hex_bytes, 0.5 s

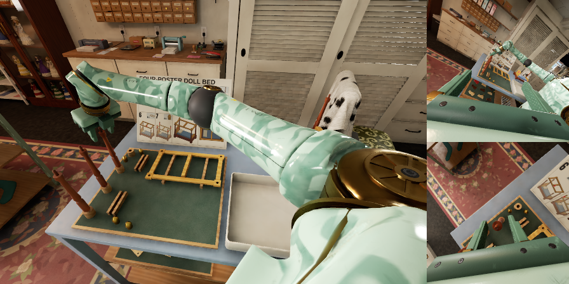R -360 353 466, -34 91 24, 58 0 82, 45. L -479 177 -198, 21 14 97, 92 -36 -15, 110. Base. Head -48 40. Camera 545, 0 64 77, 100 0 0

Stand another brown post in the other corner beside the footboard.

82D80379E800800800FFF800800800800800800000800800800800800
